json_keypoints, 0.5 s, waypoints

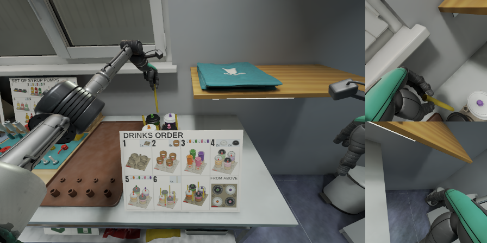R 426 -285 295, 0 0 -100, 89 -46 0, 96, tips 15 -12 123, 21 106 124, 4 106 125, -13 107 122, -28 104 102. L 727 354 294, -1 -1 -100, -100 -6 1, 7, tips 15 -35 125, 24 -58 126, 7 -55 125, -10 -40 65, -21 -40 58. Base. Camera 124 24 554, 77 23 -59, 27 -96 -2
{"right": {"points": [425.6, -284.7, 414.8, 374.2, -258.4, 294.6, 477.5, -311.2, 294.9], "thumb": [15.0, -12.0, 123.1], "index": [21.1, 105.6, 124.2], "middle": [4.0, 106.3, 125.3], "ring": [-12.5, 106.7, 121.6], "little": [-28.1, 104.4, 102.2]}, "left": {"points": [728.0, 355.3, 414.0, 714.0, 353.6, 294.1, 740.6, 355.1, 294.0], "thumb": [15.3, -34.7, 124.6], "index": [24.0, -57.7, 125.5], "middle": [6.6, -55.1, 125.0], "ring": [-9.5, -40.2, 64.7], "little": [-21.0, -39.6, 58.3]}, "base": [0.0, 0.0, 0.000]}

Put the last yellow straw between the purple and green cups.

{"right": {"points": [425.8, -284.3, 414.8, 374.4, -258.0, 294.7, 477.7, -310.8, 294.9]}, "left": {"points": [732.8, 333.1, 333.1, 719.6, 331.0, 213.2, 744.9, 332.5, 213.1], "thumb": [15.3, -35.7, 124.4], "index": [23.9, -57.3, 125.5], "middle": [6.5, -54.2, 124.7], "ring": [-9.7, -40.4, 64.7], "little": [-20.7, -39.6, 58.2]}}
